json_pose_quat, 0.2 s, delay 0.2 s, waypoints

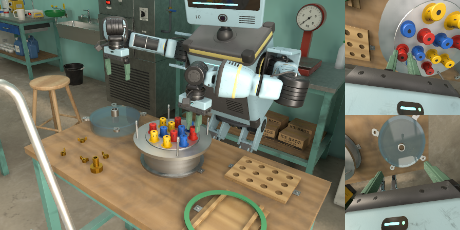R 444 -338 1096, 0 0 -100, 0 -100 0, 110. L 496 112 1002, 0 -1 -100, 1 -100 1, 25. Base. Camera 1315 649 1522, -71 -55 -43, -62 79 1
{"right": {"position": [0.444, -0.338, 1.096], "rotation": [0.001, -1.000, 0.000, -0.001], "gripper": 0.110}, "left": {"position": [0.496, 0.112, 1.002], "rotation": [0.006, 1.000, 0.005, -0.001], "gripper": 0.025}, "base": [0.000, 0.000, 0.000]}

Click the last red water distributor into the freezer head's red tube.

{"right": {"position": [0.444, -0.338, 1.095], "rotation": [0.000, -1.000, 0.000, 0.000]}, "left": {"position": [0.496, 0.112, 0.974], "rotation": [0.001, 1.000, 0.007, 0.002], "gripper": 0.015}}
